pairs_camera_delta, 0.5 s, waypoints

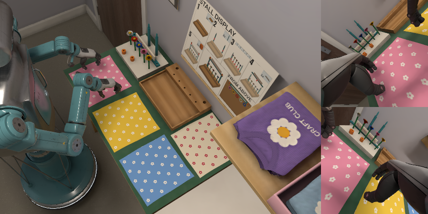R -254 -69 1577, -1 51 86, 87 -42 26, 52, tips 15 14 124, 21 80 125, 4 81 125. L -364 -220 1673, -2 51 86, -88 41 -26, 51, tips 15 -14 124, 21 -80 125, 4 -81 126. Base. Camera 1399, 2 -51 -86

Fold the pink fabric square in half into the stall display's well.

R: position x=-26 y=-14 z=+61 rotation rx=+0.8 ry=-1.1 rz=-2.6 grip=+1 thumb thumb_x=-1 thumb_y=+0 thumb_z=+0 index index_x=+0 index_y=+0 index_z=+0 middle middle_x=+0 middle_y=+0 middle_z=+0 | L: position x=-20 y=-7 z=+47 rotation rx=+0.4 ry=-1.5 rz=-3.0 grip=+1 thumb thumb_x=-1 thumb_y=+1 thumb_z=+0 index index_x=+0 index_y=+0 index_z=+0 middle middle_x=+0 middle_y=+0 middle_z=-1
